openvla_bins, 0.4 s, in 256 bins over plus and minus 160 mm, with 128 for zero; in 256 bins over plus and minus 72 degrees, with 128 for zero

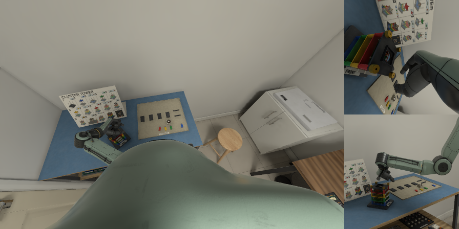R -369 103 846, 67 23 70, -32 -77 55, 22, tips 19 28 148, 20 87 150, 8 53 90, -13 49 80. Base. Camera 941, 0 -53 -85

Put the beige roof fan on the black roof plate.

153 123 139 120 112 105 71 128 127 128 128 129 128 128 128 128 128 128 128 128 128 128
